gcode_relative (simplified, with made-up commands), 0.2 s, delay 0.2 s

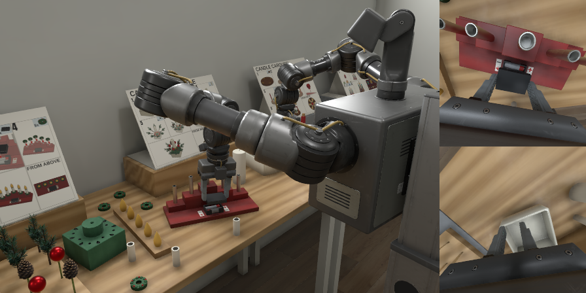R 558 -180 892, 0 1 -100, 28 96 0, 30. L 447 241 861, 7 4 -100, -29 -95 -6, 64. Base. Camera -416 854 1432, 75 -55 -36, -60 -80 -2

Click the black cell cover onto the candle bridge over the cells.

T2 G91 G1 X0.6 Y-0.4 Z-8.4 A0.3 B-0.1 C0.0 S54.4
